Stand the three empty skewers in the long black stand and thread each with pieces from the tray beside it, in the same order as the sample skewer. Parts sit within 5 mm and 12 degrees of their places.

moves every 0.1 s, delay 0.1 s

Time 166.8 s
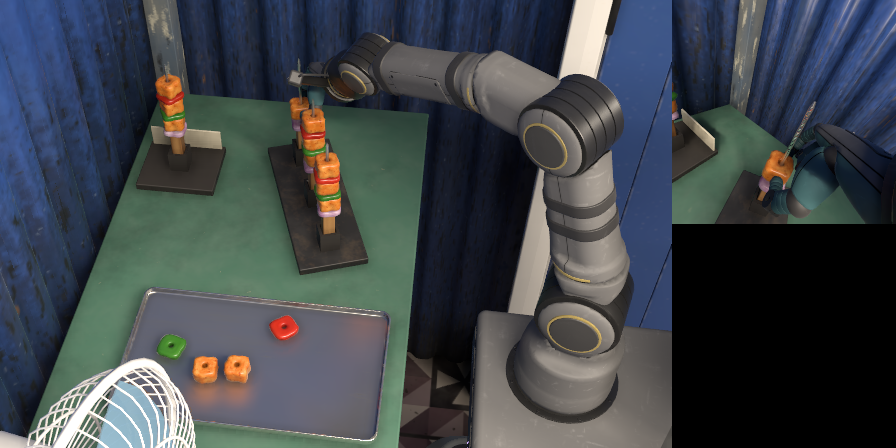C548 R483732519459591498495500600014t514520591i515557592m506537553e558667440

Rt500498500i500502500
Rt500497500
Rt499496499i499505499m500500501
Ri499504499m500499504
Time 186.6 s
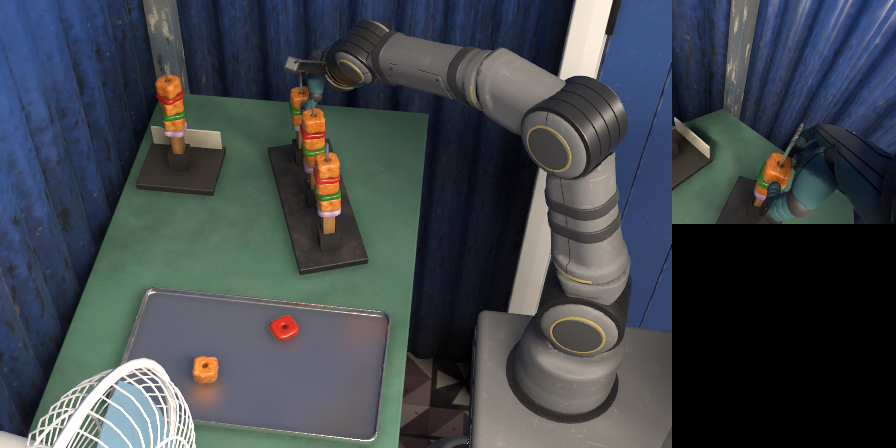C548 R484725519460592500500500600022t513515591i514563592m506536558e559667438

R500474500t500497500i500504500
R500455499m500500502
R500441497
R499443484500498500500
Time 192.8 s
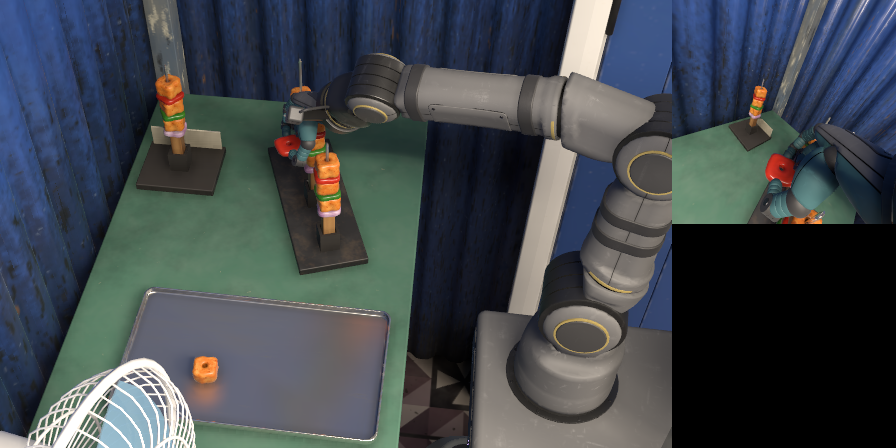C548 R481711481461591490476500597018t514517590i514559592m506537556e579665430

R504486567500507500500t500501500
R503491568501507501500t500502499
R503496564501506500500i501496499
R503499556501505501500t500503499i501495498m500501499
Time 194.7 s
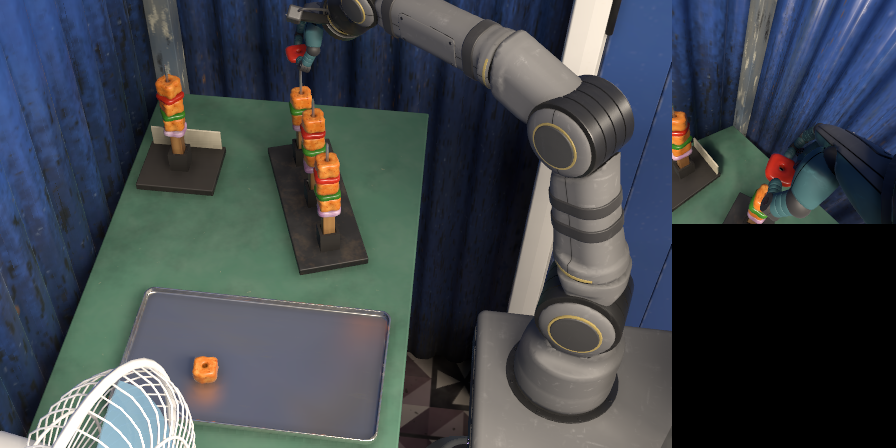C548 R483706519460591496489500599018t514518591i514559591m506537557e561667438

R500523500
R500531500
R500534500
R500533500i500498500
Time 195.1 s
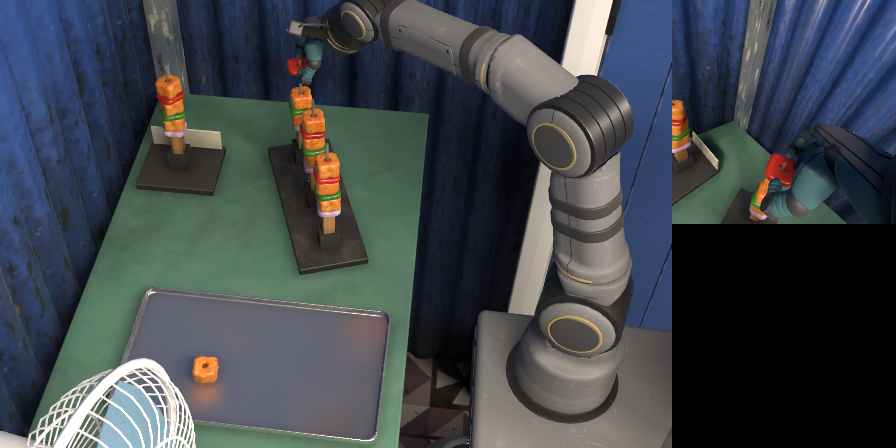C548 R483713519460591496489500599018t514518591i514559591m506537557e561667439

R500524500t499500500i500499500
R500514500t500499500i500501500
Rt500498500
Rt500498500i500502500
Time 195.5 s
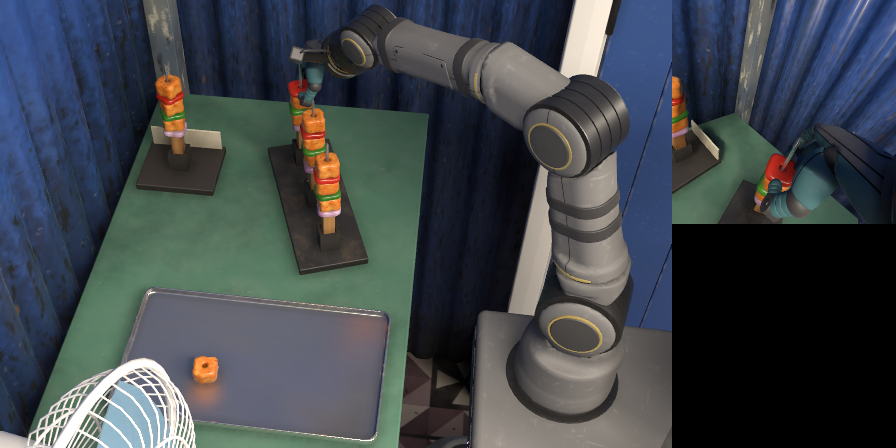C548 R483722519460591496489500599019t514517591i514560592m506537557e560667439

R499501500t500497500i500502500
Rt500497500i500503500
Rt500499500m500500501
Rm500499503
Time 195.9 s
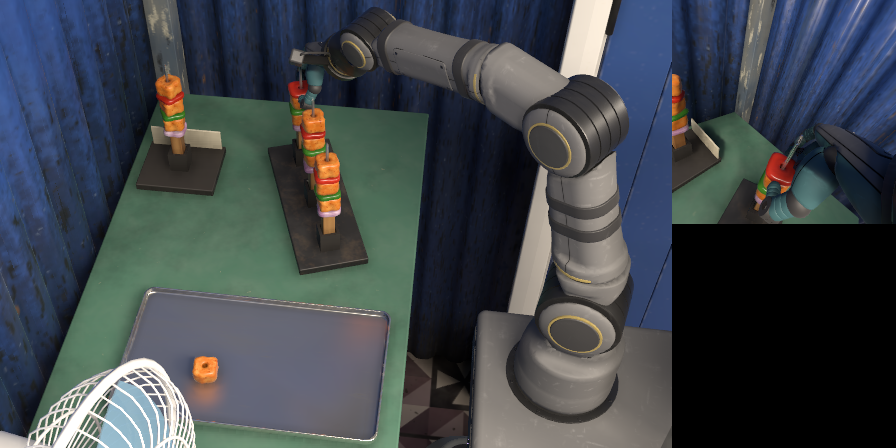C548 R483722519460591496489500599023t514514591i514562592m506537557e559667439

R500491500t499500500i499501500m500499504
R500475500m500500504
R499458498
R498445494
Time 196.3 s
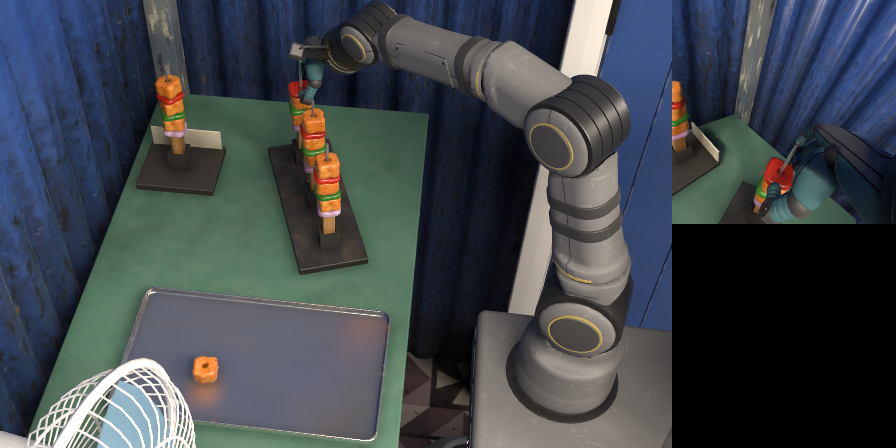C548 R483716519460591496489500599024t513514591i513564592m506537562e560667439

R495451481500502500500
R491471462500504500500
R487495446500505500500
R484512438500506500500
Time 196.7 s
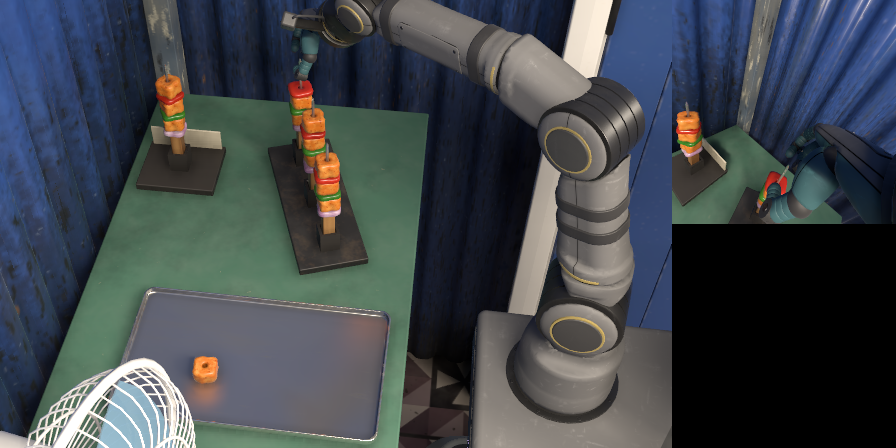C548 R481704512460591497491500600024t513514591i513564592m506537562e563666437

R484521436500506500500
R484525436500507500500
R484527436499507500500
R484528437499507500500
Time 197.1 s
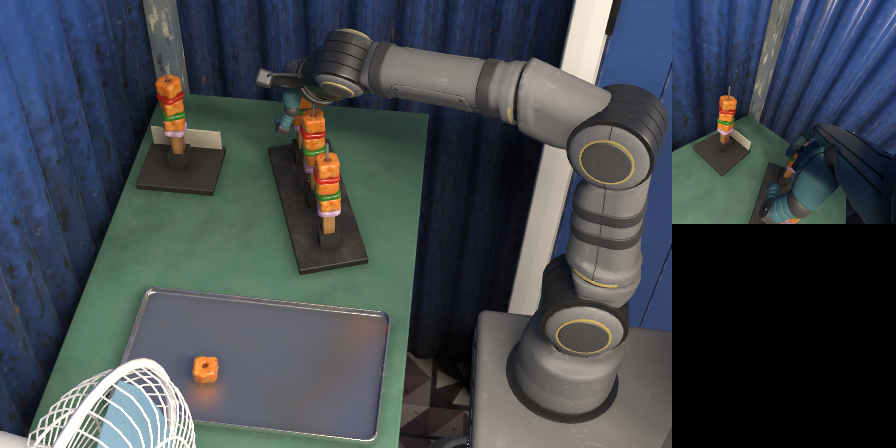C548 R476711490459591500498499600024t513514591i513564592m506537562e569665433

R484529437499506500500
R484529437500506500500
R484528437500506500500
R485528437500507500500
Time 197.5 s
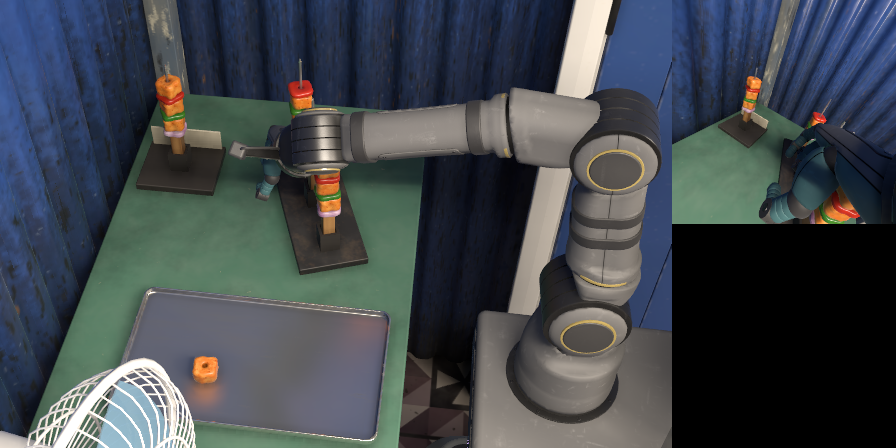C548 R471720469459591503506500600024t513514591i513564592m506537562e568665431

R485528437499507500500
R485529437499506500500
R484529437499506500500
R484529437500506500500
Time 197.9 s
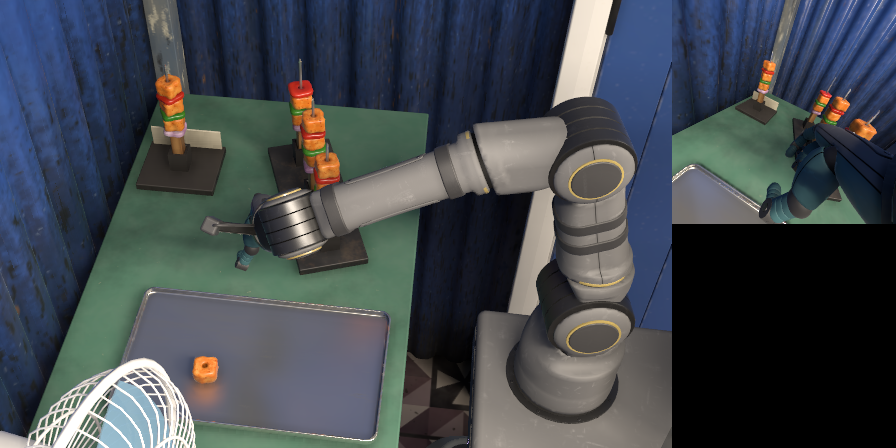C548 R466730448459591505514500599024t513514591i513564592m506537562e560666429

R484529438500506500500
R485532439500506500500
R487534447499506500500
R490535458499506500500
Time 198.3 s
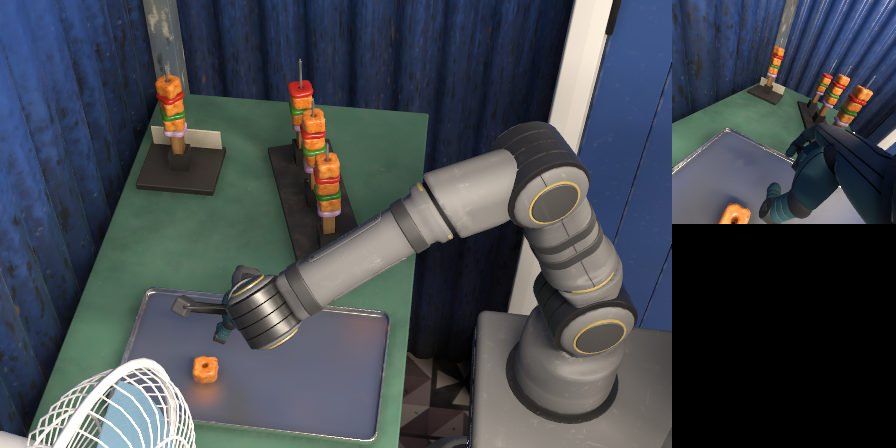C548 R461740428460591509521500598024t513514591i513564592m506537562e548670424

R494528474
R497517487
hold
hold
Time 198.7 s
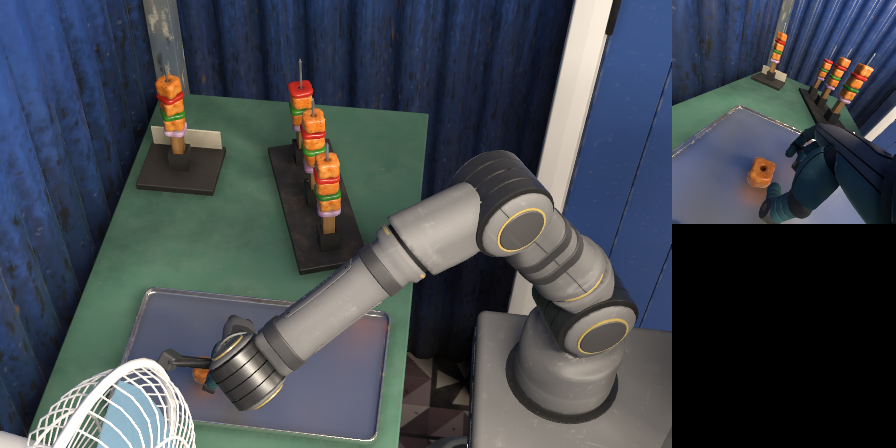C548 R459749419461591510525500597024t513514591i513564592m506537562e539675419

R500500501500500500500
hold
R499501501
R493507504
R488513506
R488517506
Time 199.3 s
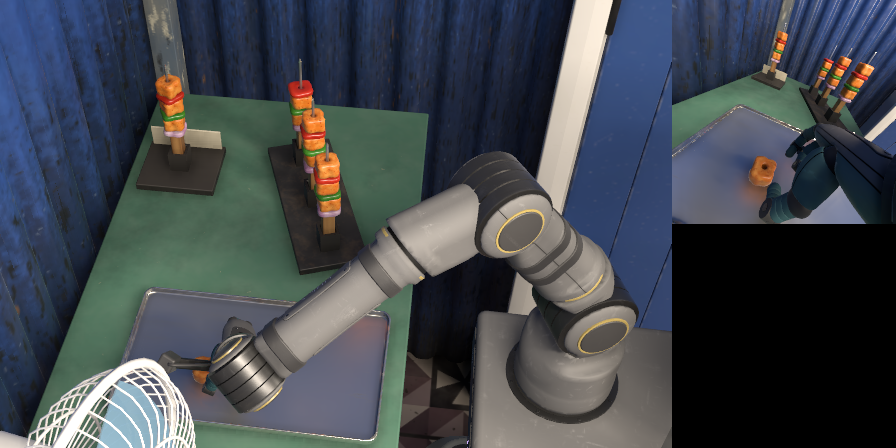C548 R458750419461591510525500597024t513514591i513564592m506537562e537677419

R491517505t500503500i500497500
R495513503t501505500i501495500
R498508502i501495500
Ri501495500
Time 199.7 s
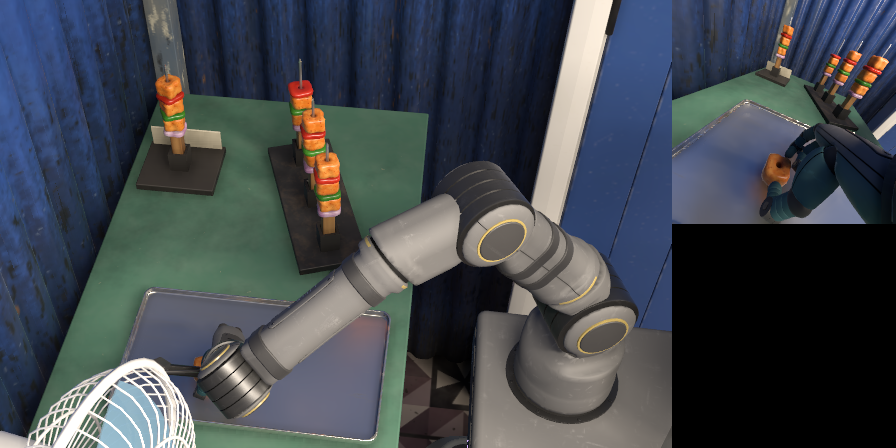C548 R455755420461591510525500597020t514517591i514561592m506537562e534679418

R500501500t500502500i500495500
Rt500502500i500499500
Rt499500499i500498499
Rt500502499i501496498m500500498
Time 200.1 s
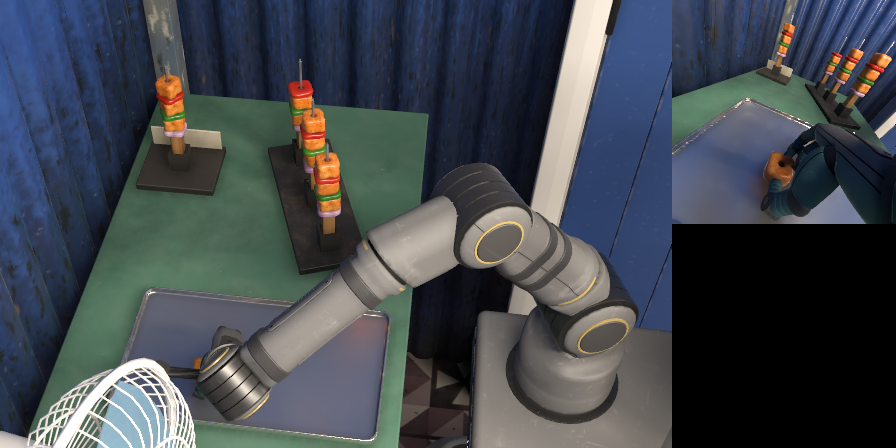C548 R455756420461591510525500597016t514519591i514558592m506537562e534679418

R500500501t500503499m500500497
Rt501505499i501495498
Rm500500497
R501500502t500504499i501494499
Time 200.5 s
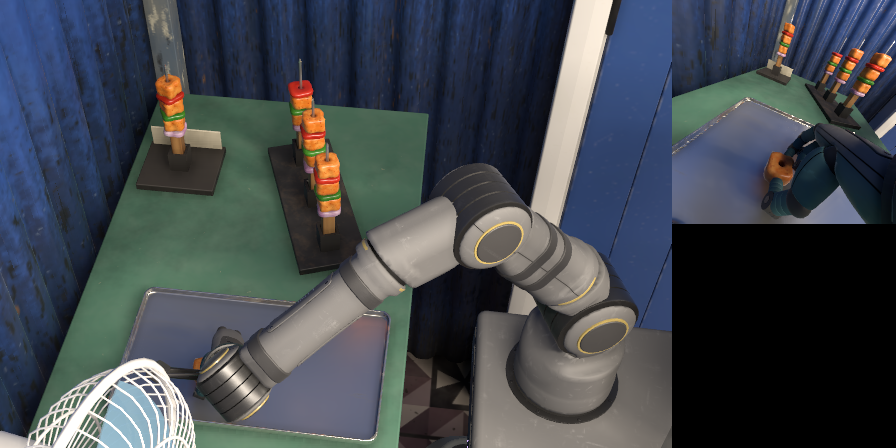C548 R455756420461591510525500597015t514519590i515557591m506537559e534679418

Rm500500497
hold
hold
Rm500500498
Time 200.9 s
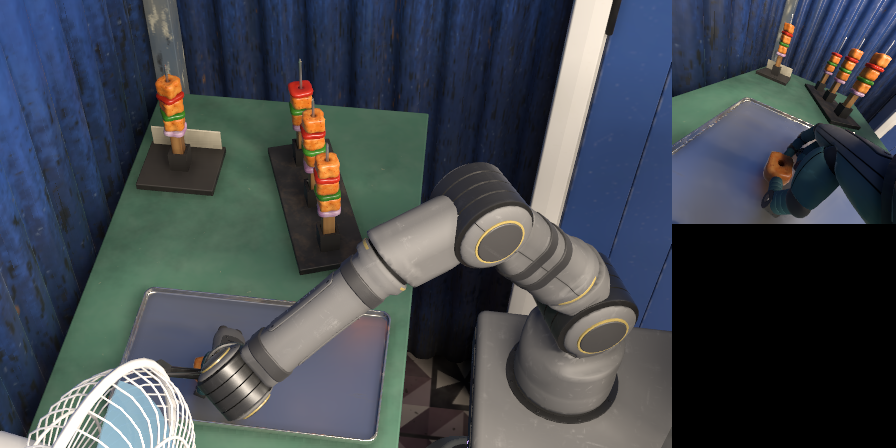C548 R456756420461591510525500597014t514520591i515557592m506537555e534679418

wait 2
R501485506m500501498
R503471512
R507460527500498500500
R512459541500497500500
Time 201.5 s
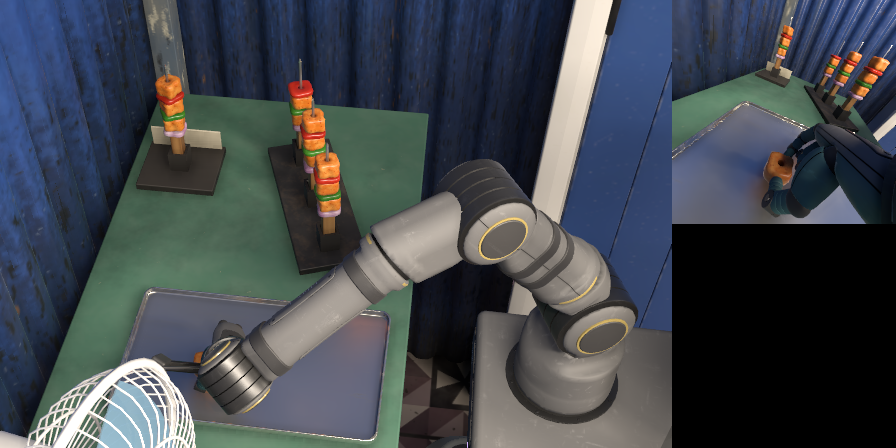C548 R456750423461591510525500597015t514520591i515557592m506538553e537676420

R515462553500496500500
R518465559500496500500
R518467561500496500500
R518468561500496500500
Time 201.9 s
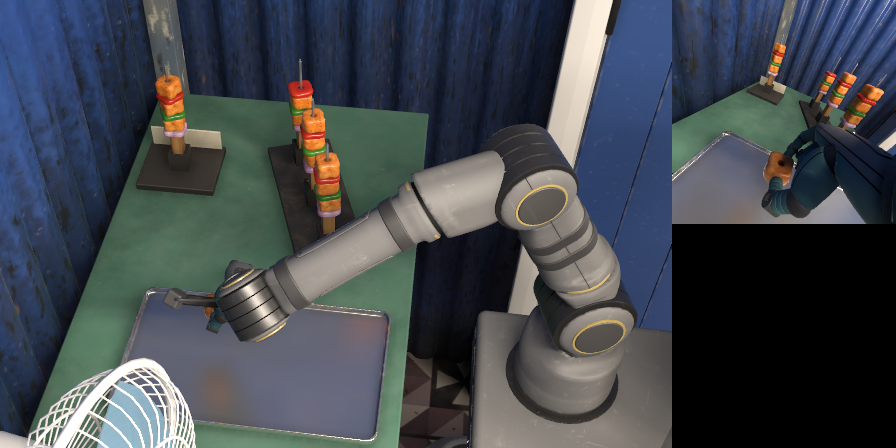C548 R460739437460591508521500598015t514520591i515557592m506538553e547670425

R518468561500496500500
R518469561500495500500
R518469561500495500500
R518469561501496500500
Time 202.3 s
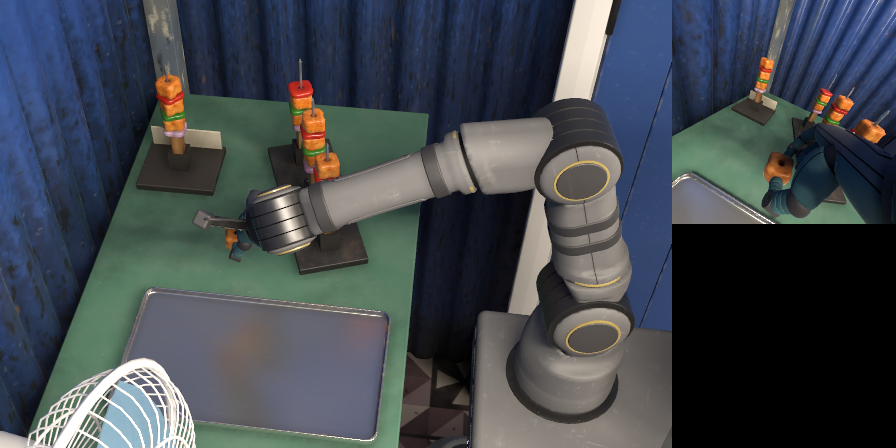C548 R466729457459591506516501599015t514520591i515557592m506538553e559666429

R518468560501496500500
R517468560501496500500
R517468560500496500500
R517469561500495500500
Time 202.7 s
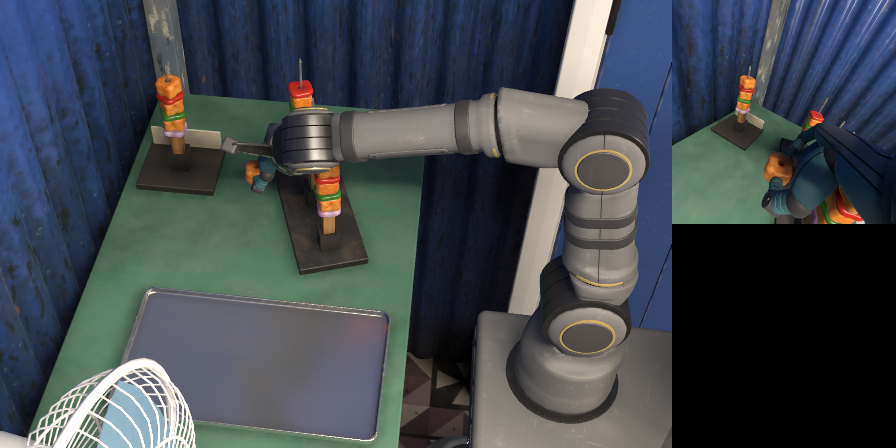C548 R472717479459591504510500599015t514520591i515557592m506538553e567665432

R518469561500495500500
R518470562500495500500
R518473562501496500500
R518478562501496500500
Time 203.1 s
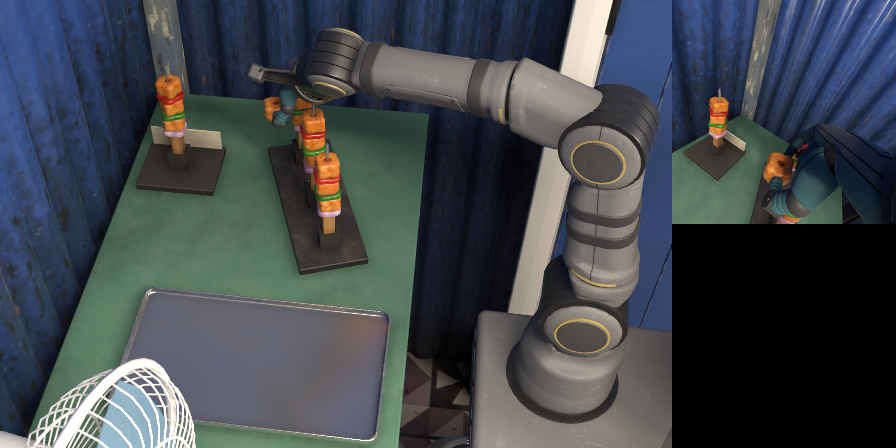C548 R477708497459591502505501600015t514520591i515557592m506538553e567665433

R516486556501496500500
R514494547500496500500
R509498531
hold
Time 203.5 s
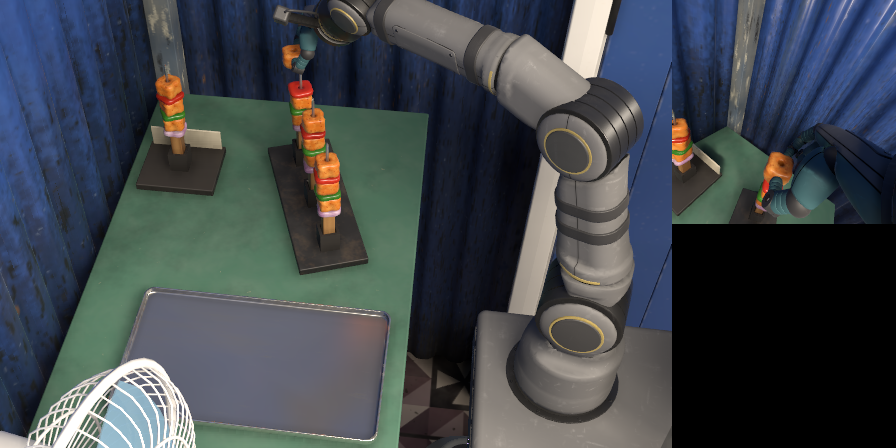C548 R483703517459591500500501600015t514520591i515557592m506538553e561666438

hold
hold
hold
hold
hold
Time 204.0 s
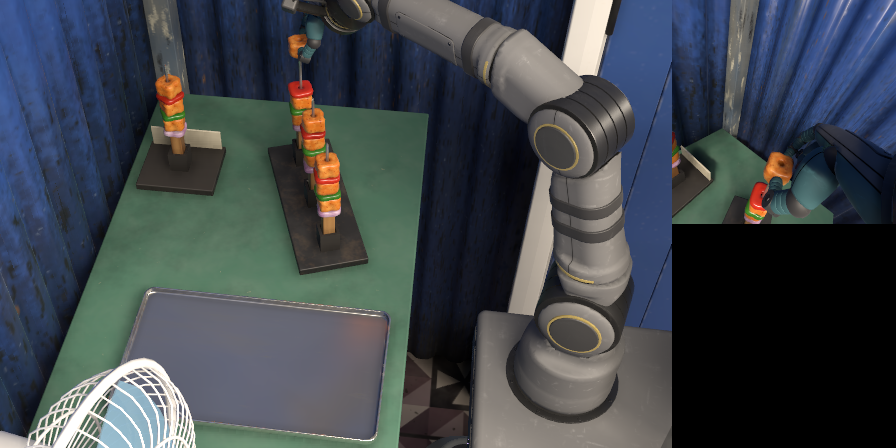C548 R484703519459591500500500600015t514520591i515557592m506538553e561667438

R499500499
hold
hold
R499500500
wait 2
R500503500
R500507500
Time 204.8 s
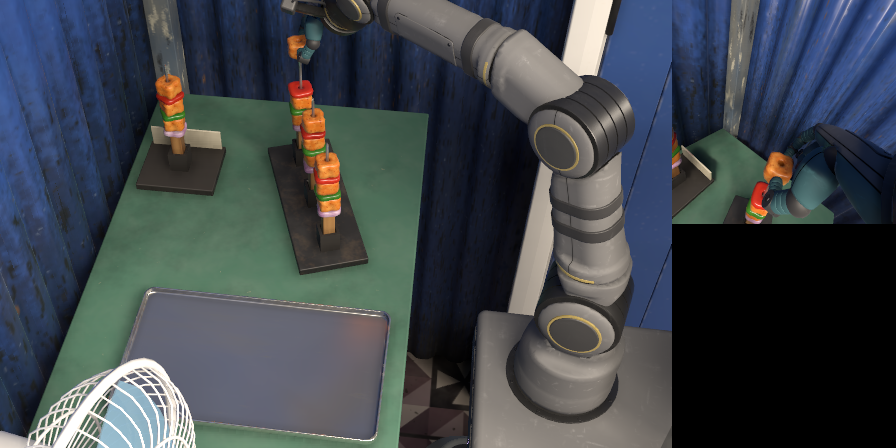C548 R483703519459591500500500600015t514520591i515557592m506538553e561667438

R500511500
R500515500
R499520500
R499525500
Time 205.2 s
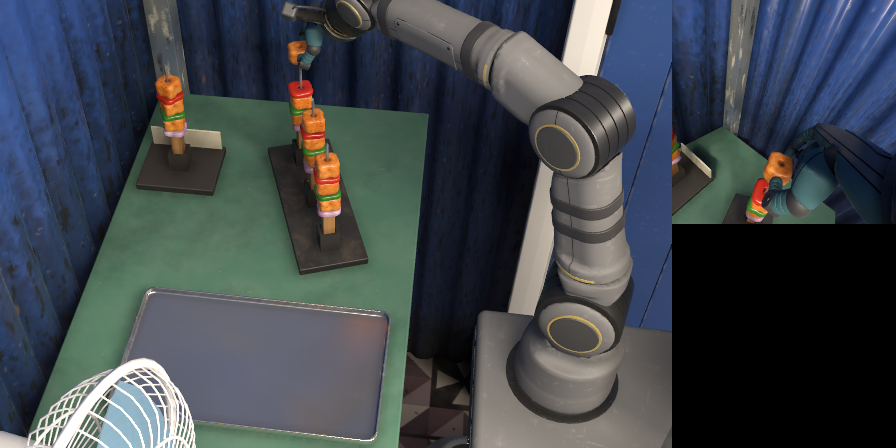C548 R484706519459591500500500600015t514520591i515557592m506538553e561666438

R499528500
R500528500t500502499i500495498
R500521500t500501500i500498500
R500513500t500499500i500501500
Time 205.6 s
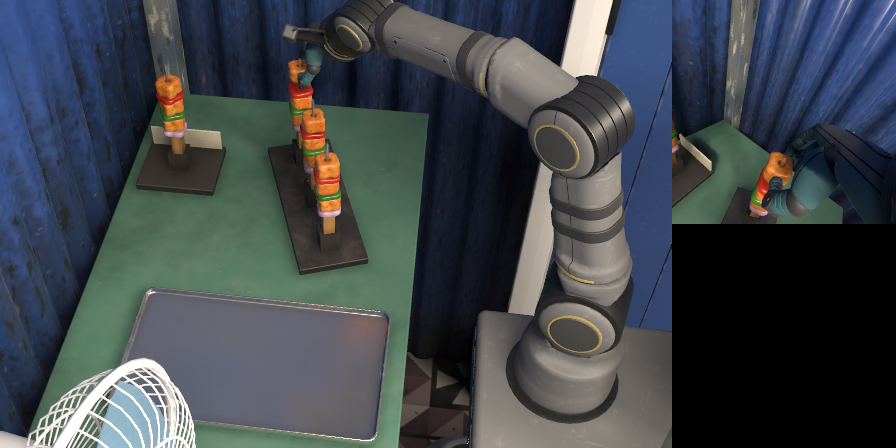C548 R483714519459591500500500600015t514520591i514557592m506538553e561667438

Rt500498500
Ri500502500
Rt499497500i500502500
Rt499495499i499506499m500500501
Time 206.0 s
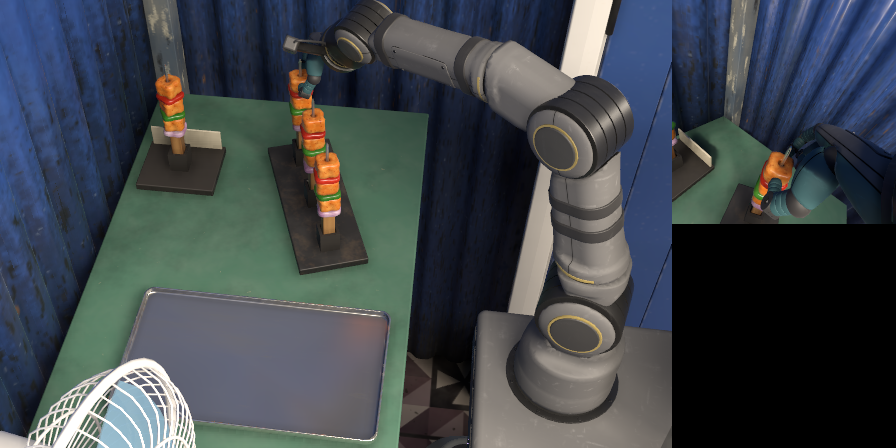C548 R484718519459591500500500600017t514518591i514559593m506538553e561667438

Ri499505499m500499504
Rt500499500i500503499m500500505
R500492501t500498500i500504499m500500505
R500478500t499496501i499505500m500500505
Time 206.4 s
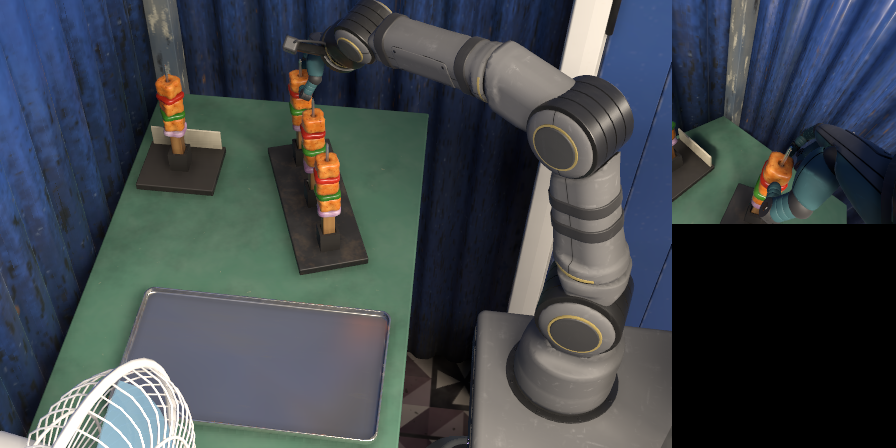C548 R484718519459591500500500600024t514514590i514564592m506537556e561667438

R502461500t499496500
R505448499m500499503
R517446498
R533453496
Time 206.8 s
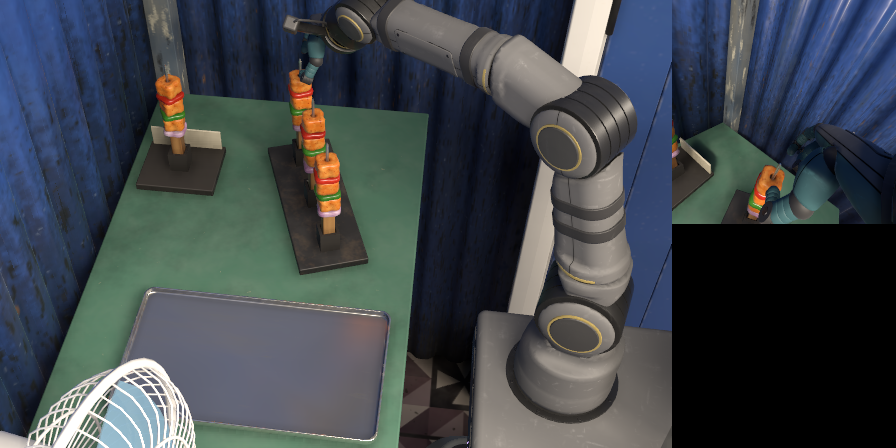C548 R485705519459591500500500600030t513510591i513569592m506537561e563666438

R543464494
R544474494
R533483495
R519491498
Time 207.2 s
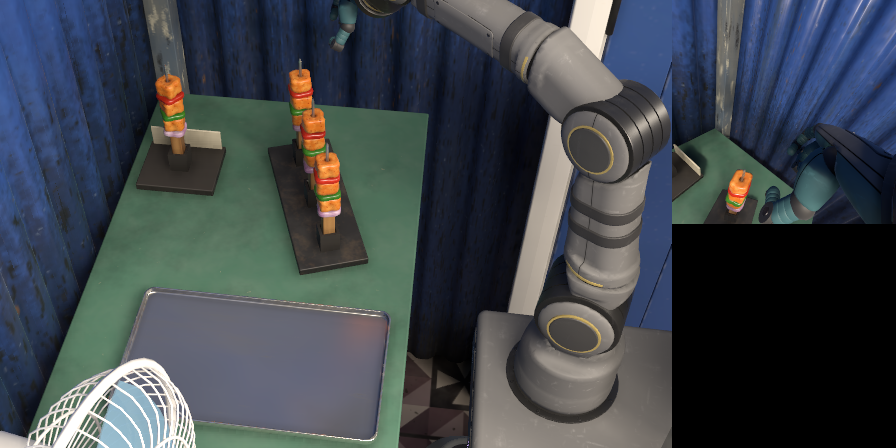C548 R498693517459591500500500600030t513510591i513569592m506537562e572665434

hold
hold
hold
hold
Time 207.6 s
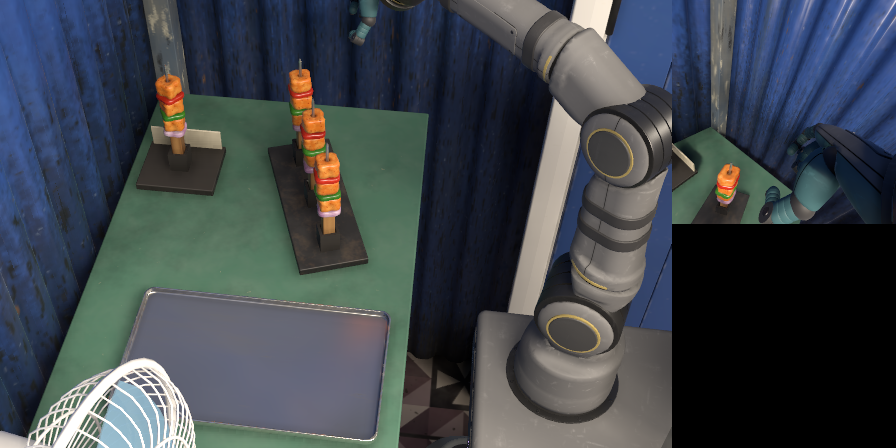C548 R501692517459591500500500600030t513510591i513569592m506537562e574665433

hold
hold
hold
hold
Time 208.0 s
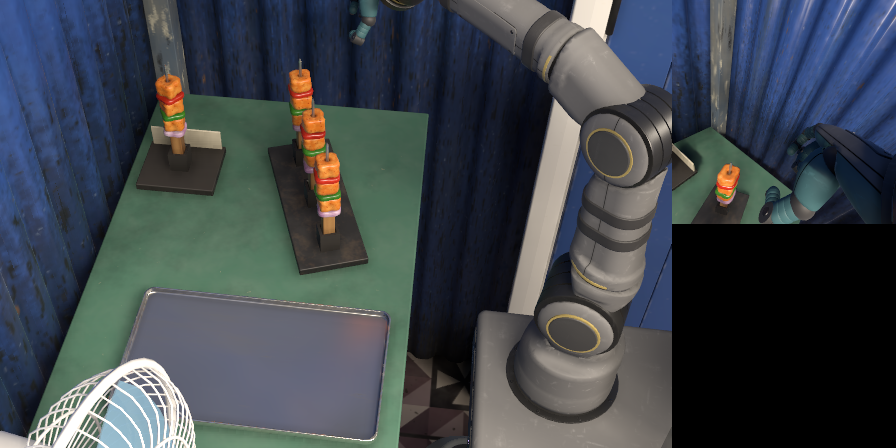C548 R501692517459591500500500600030t513510591i513569592m506537562e573665433

hold
hold
hold
hold
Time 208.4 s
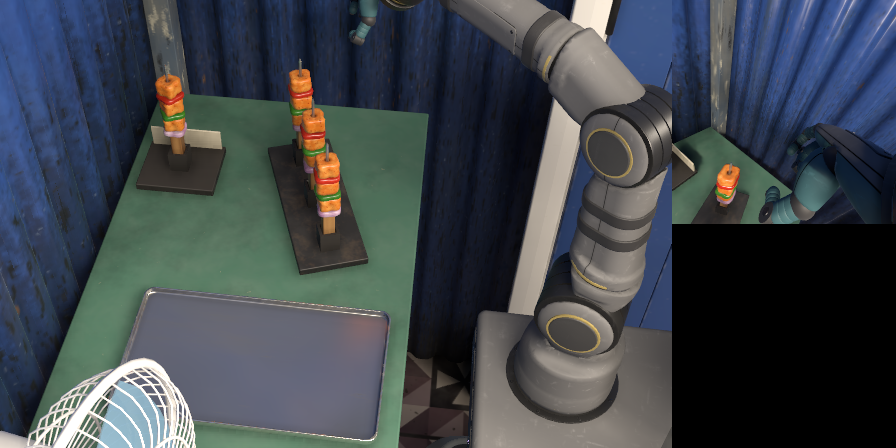C548 R501692517459591500500500600030t513510591i513569592m506537562e573665433

done
